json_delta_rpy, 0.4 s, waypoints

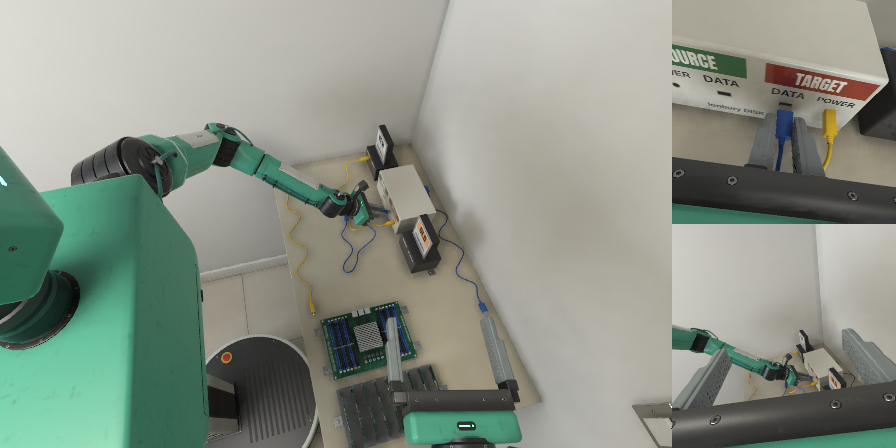R 472 -110 595, 25 96 -7, 97 -25 0, 110. L 641 401 46, 84 -1 -55, -1 -100 1, 16. Base. Camera 317 -176 1019, 14 50 -85, 96 -26 0

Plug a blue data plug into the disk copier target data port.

{"right": {"position": {"x": -1.2, "y": 0.1, "z": 0.4}, "rotation": {"roll": 0.0, "pitch": -0.1, "yaw": 0.0}}, "left": {"position": {"x": 13.3, "y": -0.7, "z": 1.0}, "grip": 0.00}, "base": {"forward": -0.2, "left": 0.0, "turn_left": 0.0}}
